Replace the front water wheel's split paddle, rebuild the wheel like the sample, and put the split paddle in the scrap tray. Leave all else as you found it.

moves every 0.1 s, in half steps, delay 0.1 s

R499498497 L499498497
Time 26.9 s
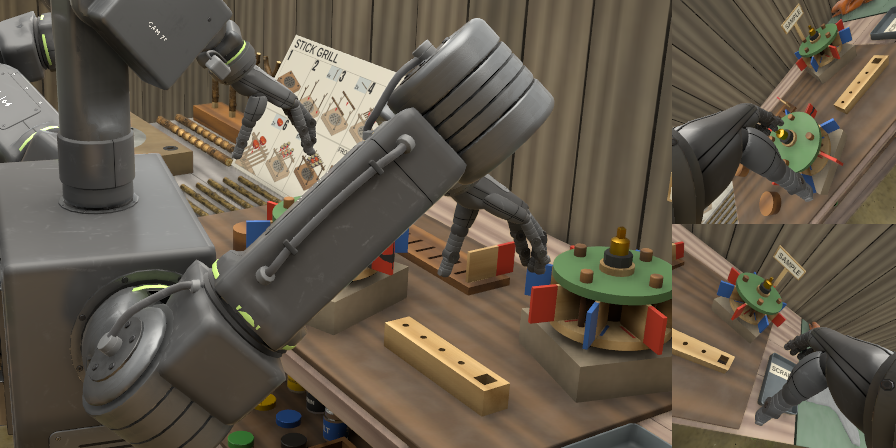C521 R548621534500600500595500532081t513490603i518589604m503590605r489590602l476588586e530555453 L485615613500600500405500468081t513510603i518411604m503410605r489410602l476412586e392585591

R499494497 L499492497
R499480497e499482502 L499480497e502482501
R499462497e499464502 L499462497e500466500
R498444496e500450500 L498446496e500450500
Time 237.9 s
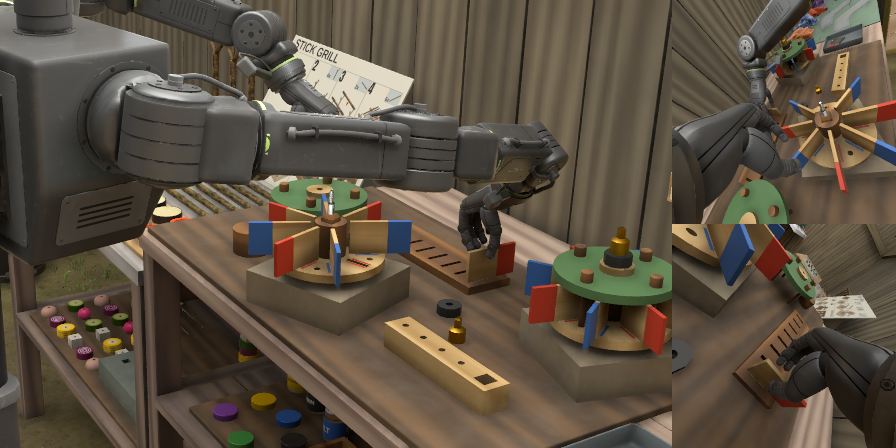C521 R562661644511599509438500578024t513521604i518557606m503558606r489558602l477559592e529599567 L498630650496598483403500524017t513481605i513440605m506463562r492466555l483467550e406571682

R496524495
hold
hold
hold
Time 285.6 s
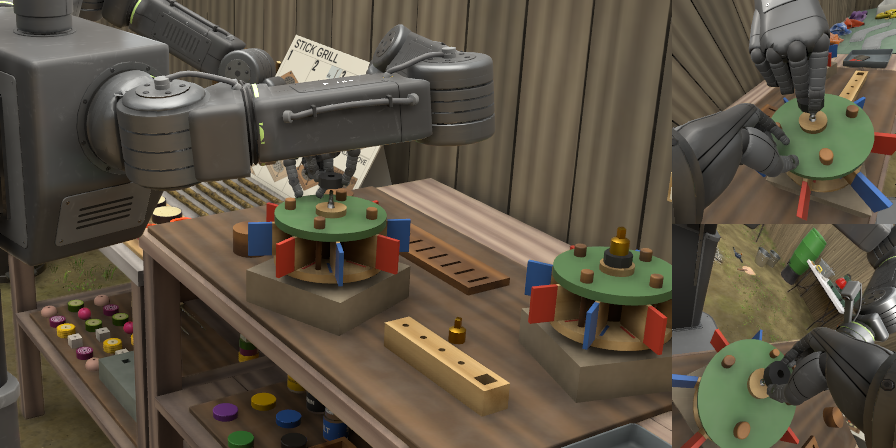C521 R505629628500600499405500533018t512517604i512558605m505537553r491535547l482535543e536579551 L497639642501591458400500498009t513476604i513446605m505463563r492467556l482467550e407573682

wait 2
R499502497
R499504497
R499508497
R498510499
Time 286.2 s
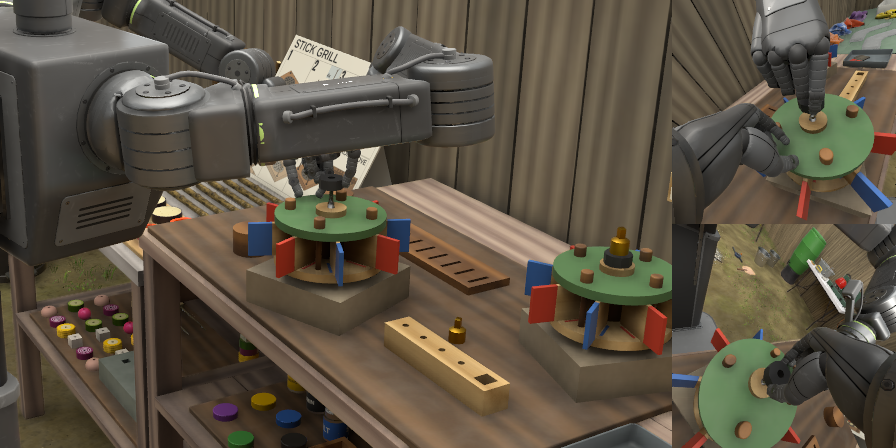C521 R505629628500600499406500533018t512517604i512558605m505537553r491535547l482535543e536579550 L497639642501591458400500498009t513476604i513446605m505463563r492467556l482467550e407573682

R498512499
R498514499
R499516497
R499518497
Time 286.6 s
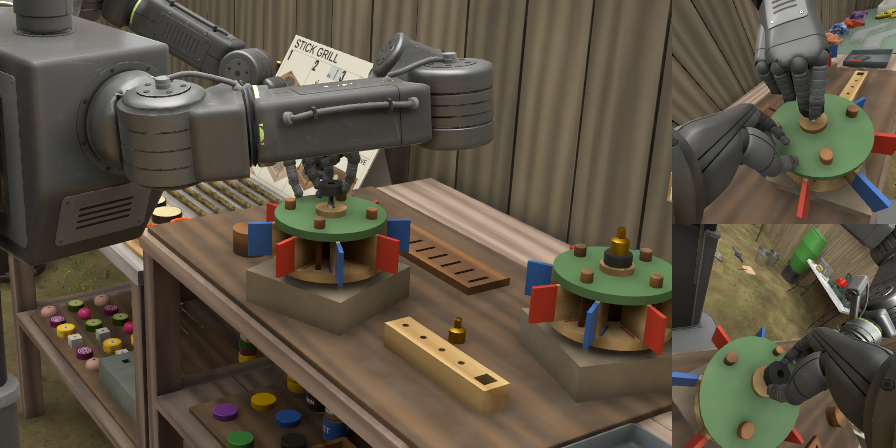C521 R505632628500600499406500533018t512517604i512558605m505537553r491535547l482535543e536581551 L497639642501591458400500498009t513476604i513446605m505463563r492467556l482467550e407573682

R499516497
R498514499
R498512499
R498510499501506498500e500498500
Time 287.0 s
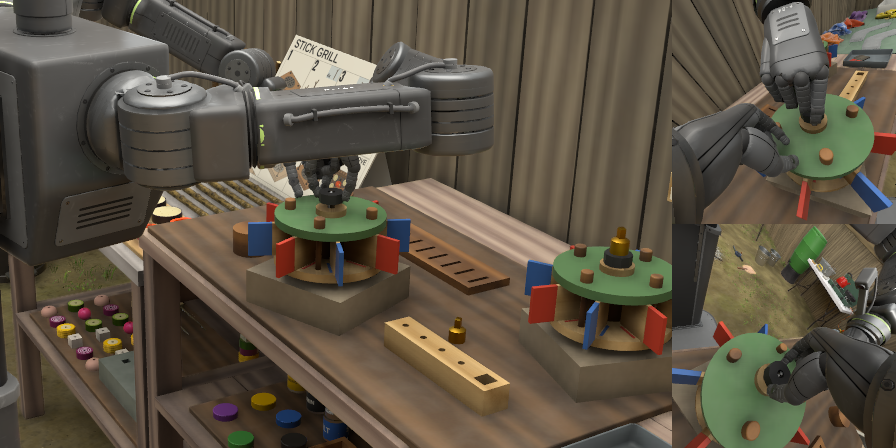C521 R505635628500600499406500533018t512517604i512558605m505537553r491535547l482535543e536582551 L497639642501591458400500498009t513476604i513446605m505463563r492467556l482467550e407573682

R498506499501540498500e505484475
R501502498501580498500t502516497r500501500
R501502498500610500500
R501500498502620501500e499430449
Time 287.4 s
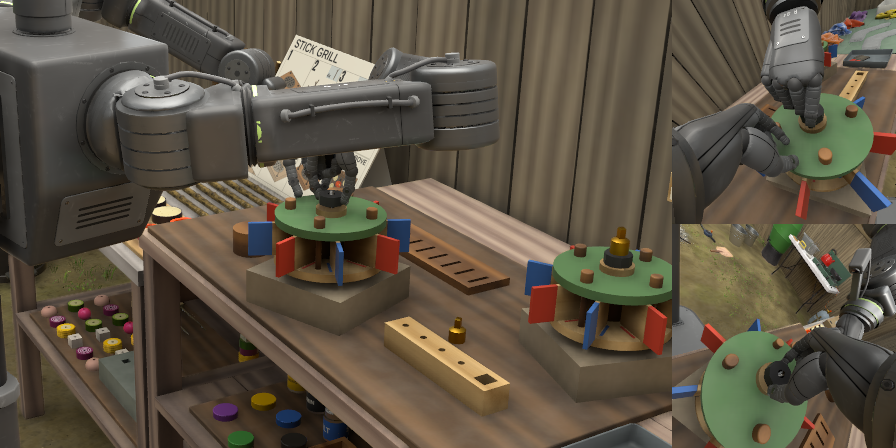C521 R505635629501600499418501558018t512517604i512558605m505537553r491536547l482535543e537580547 L497639642501591458400500498009t513476604i513446605m505463563r492467556l482467550e407573682

R498500499502616501500
R497502498502610501500e485420489
R495502497501608503500e490462506
R497502498502614501500
